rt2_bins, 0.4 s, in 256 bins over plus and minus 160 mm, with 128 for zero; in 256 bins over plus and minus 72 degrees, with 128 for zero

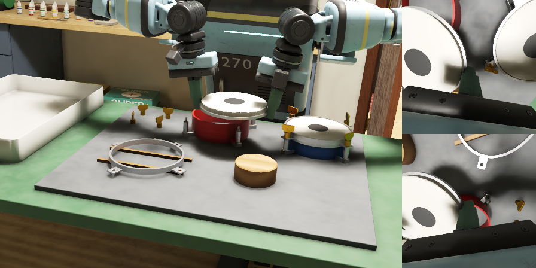R 476 -76 111, 0 17 -98, 0 -98 -17, 0. L 477 103 112, 0 -17 -99, -1 99 -17, 0. Base. Camera 1582 205 489, -90 -22 -37, -25 97 5

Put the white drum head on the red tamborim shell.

0 76 99 125 128 128 128 254 76 100 126 128 128 128 255 128 128 128
